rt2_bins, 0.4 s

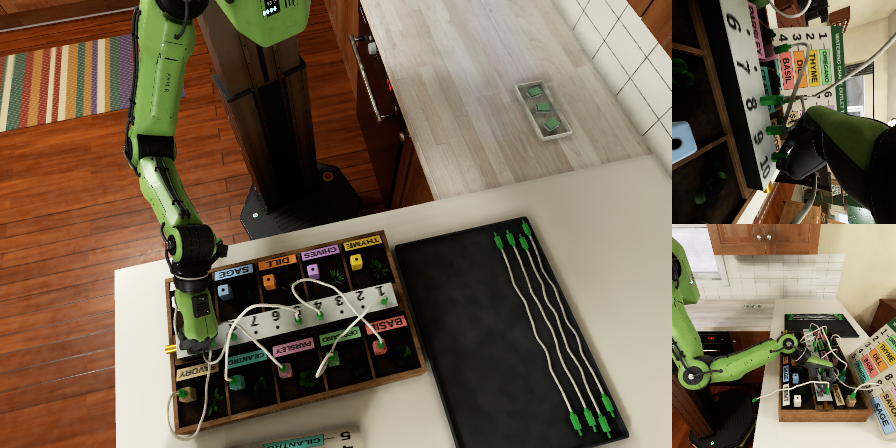R 546 -482 1040, 5 -66 -75, 100 5 2, 0, tips 13 39 123, 15 60 125, 7 45 63, -10 43 55. Base. Camera 852 -293 1934, -38 21 -90, 52 85 -2

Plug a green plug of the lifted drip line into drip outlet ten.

0 128 128 128 128 128 128 216 125 95 139 123 158 138 127 127 134 128 127 136 128 128 128
